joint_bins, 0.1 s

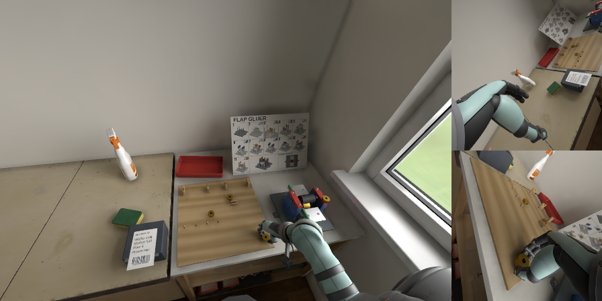R joints -20 15 6 120 52 -73 -5, 307 -296 732, 0 0 -100, 95 32 0, 20, tips 13 22 104, 17 55 105, 3 54 105. L joints -14 87 44 122 129 -89 26, 358 380 1119, 0 0 -100, -87 50 0, 64, tips 13 -1 104, 17 -78 106, 3 -77 105. Torso joints 263. Base. Head -22 36. Camera 126 -32 1398, 69 -30 -66, -37 -93 4

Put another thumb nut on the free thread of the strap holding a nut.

128 129 129 133 130 122 133 14 128 128 128 128 128 128 128 128 128 128 128 128 128 128 128 128 202 128 128 128 128 128 128 128 128 128 128 128 128 128 128 128
